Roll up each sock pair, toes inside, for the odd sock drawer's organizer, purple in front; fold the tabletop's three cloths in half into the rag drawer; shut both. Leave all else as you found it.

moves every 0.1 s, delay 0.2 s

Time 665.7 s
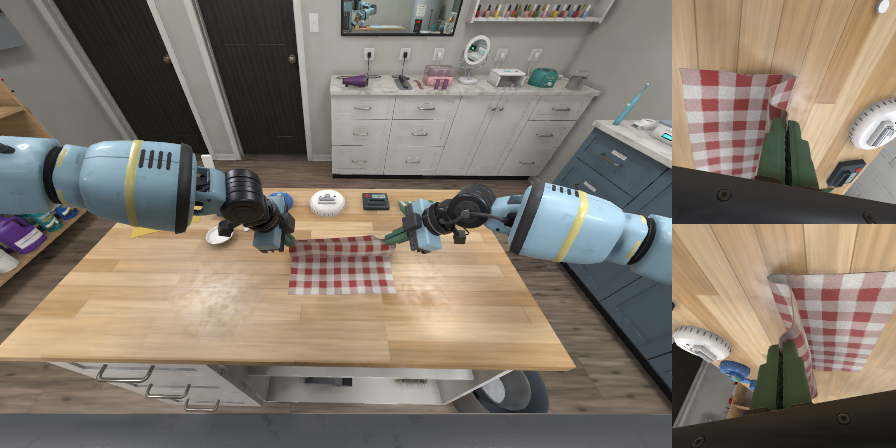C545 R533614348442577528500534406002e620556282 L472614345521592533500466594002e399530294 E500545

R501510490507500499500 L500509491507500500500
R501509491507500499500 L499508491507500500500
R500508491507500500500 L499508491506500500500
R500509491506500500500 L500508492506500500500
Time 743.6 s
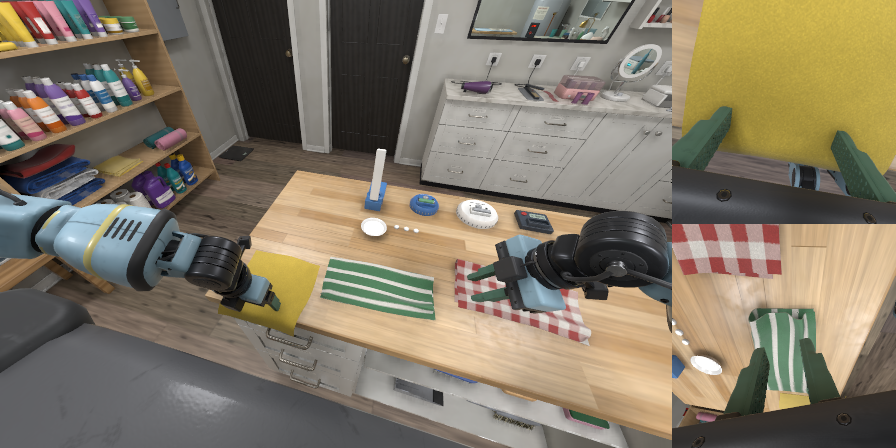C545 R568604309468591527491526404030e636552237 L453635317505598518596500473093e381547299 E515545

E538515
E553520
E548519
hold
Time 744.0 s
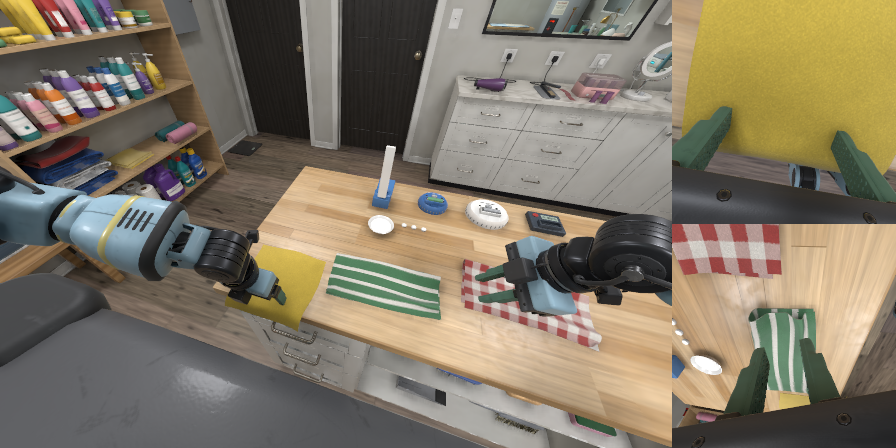C546 R572603305470591529485526405030e636552229 L458635320506598518595500468093e385546307 E518546

hold
hold
hold
hold
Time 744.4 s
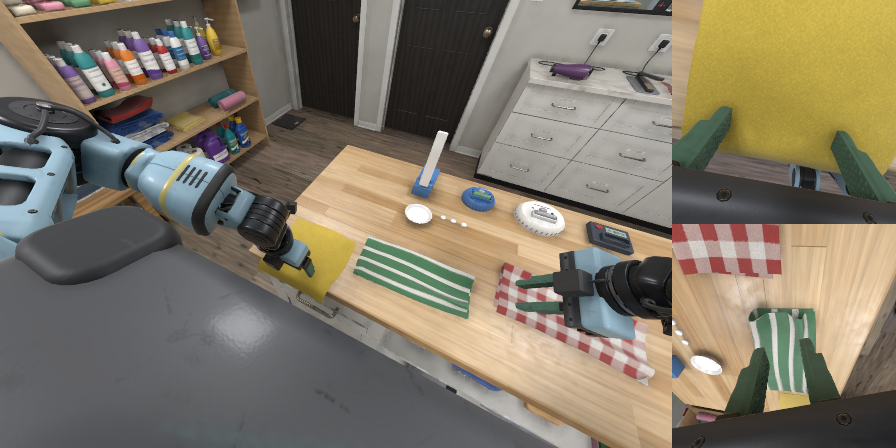C550 R584602293475591534470526408030e635550208 L474633326509598516588500453093e400545325 E528550

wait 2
L498502498499500501497
L498498498499499501490
L499491498499499500500
L501484498499499499492
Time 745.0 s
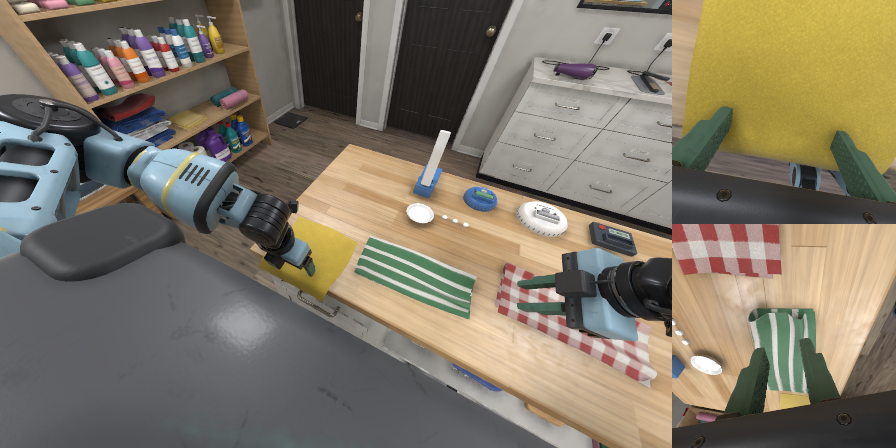C550 R584602293475591534470526408030e635550207 L474633326508598516588500452085e400545326 E528550

L504483498499496498494
L507484496498493496500
L510487495496490493496
L513489494495487492492
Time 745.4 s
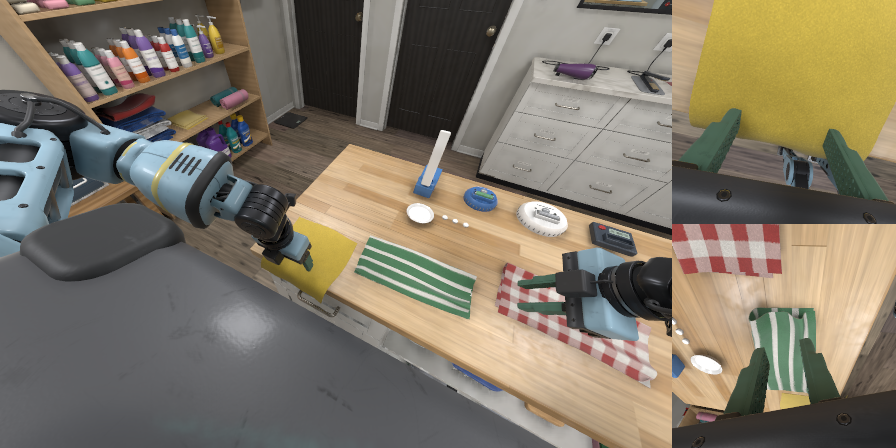C550 R584602293475591534470526408030e635550207 L475626325511598514591496458077e398543324 E528550

L514489493495486492500e500497500
L515489494496486491496e500498499
L515489494496486491500e499499499
L515489494495486491496e500499500
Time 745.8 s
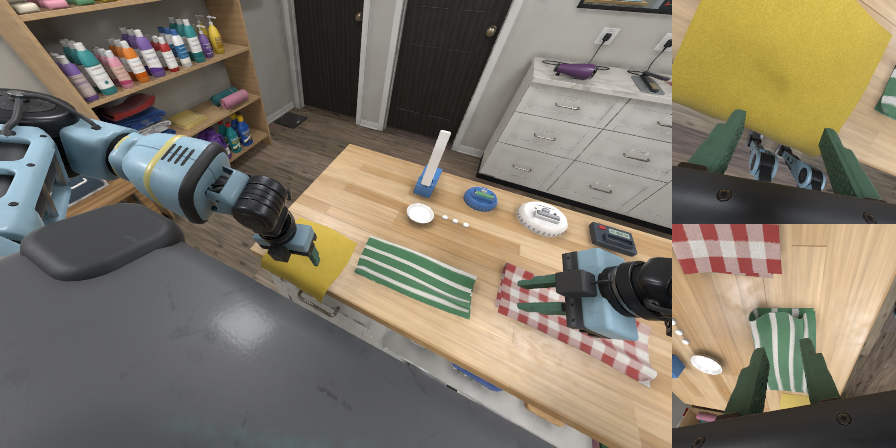C550 R584602293475591534470526408030e635550207 L481621323519598511596484475066e397542324 E528550

L515489494495486491500
L515489494495486491496
L515489494496486491500
L515489494496485491496
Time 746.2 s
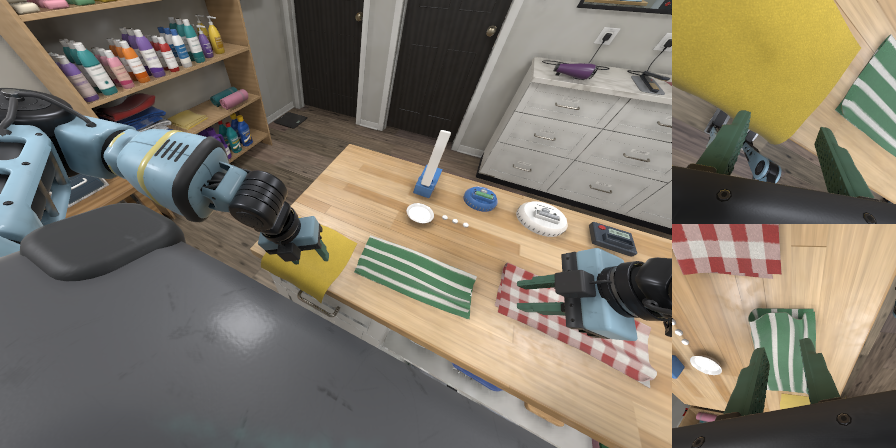C550 R584602293475591534470526408030e635550207 L487616320530595510595470498058e397542324 E528550

L515488495495486491500
L515488495495486491496
L514489495496486491500
L514489495496486491496
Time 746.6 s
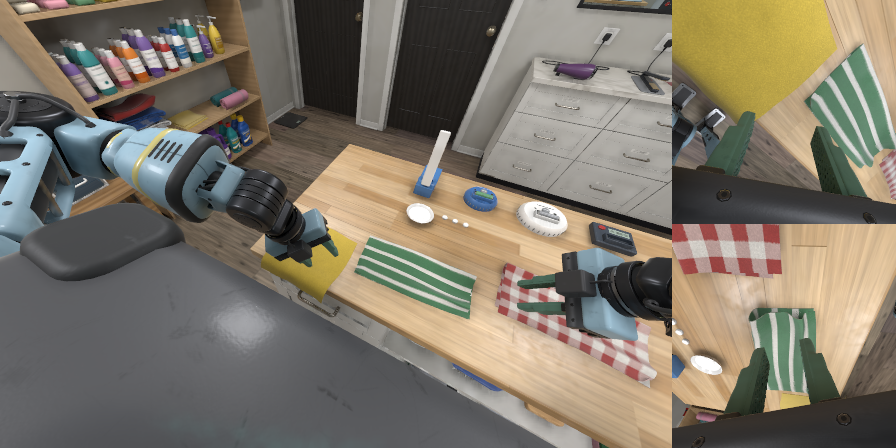C550 R584602293475591534470526408030e635550207 L495611317541590511587457524050e398543324 E528550

L514489495496487491500
L513490496496488492500
L509492497497491494500
L506495498498494496500
